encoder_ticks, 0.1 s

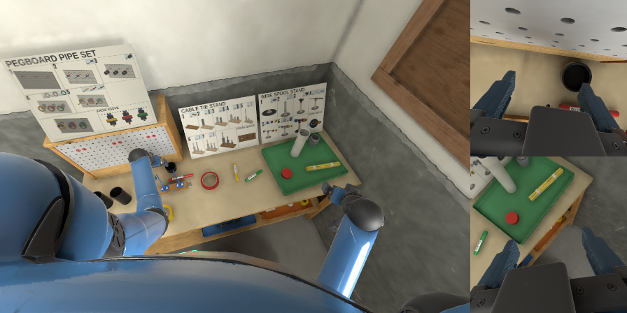R joints 12 -16 141 0 -85 0, 434 -290 316, 63 -14 -77, -21 -98 0, 94. L joints 39 14 72 5 -65 -15, 494 532 89, 33 16 -93, 43 -90 0, 94. Torso joints 831. Base. Camera 99 16 943, 53 12 -84, 22 -98 0
2183,1870,3650,2045,1078,2052,94,2497,2211,2871,2109,1303,1874,94,831,0,0,2048

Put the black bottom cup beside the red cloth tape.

2181,1870,3650,2044,1078,2053,94,2449,2201,2872,2110,1328,1892,94,831,0,0,2048
